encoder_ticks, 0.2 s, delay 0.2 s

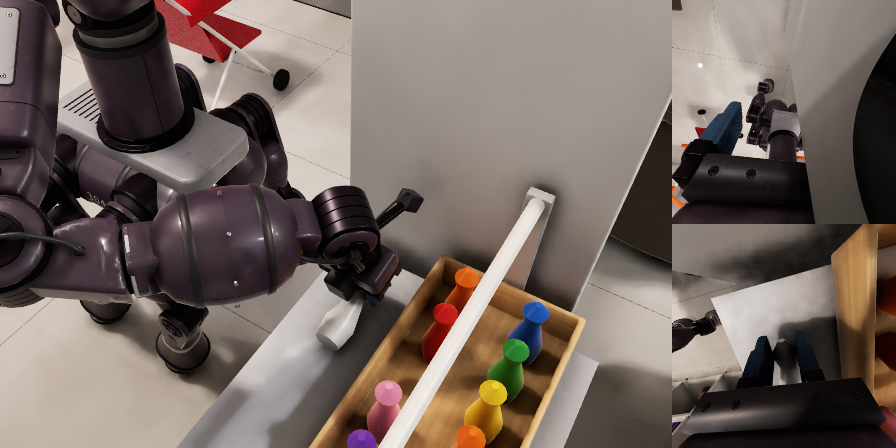R joints 64 58 -46 100 74 -72 -39, 671 -199 36, 2 29 -96, 100 -6 0, 30. L joints 109 61 -63 131 97 -95 96, 523 86 298, 0 0 -100, 0 -100 0, 94. Torso joints 118. Camera 927 -657 731, -37 56 -74, 84 54 -1
2781,2712,1520,3183,2888,1226,1605,30,3283,2739,1331,3542,3153,970,3136,94,118

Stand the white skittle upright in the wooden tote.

2756,2790,1583,3218,2997,1245,1551,28,3286,2740,1332,3543,3155,969,3137,94,117
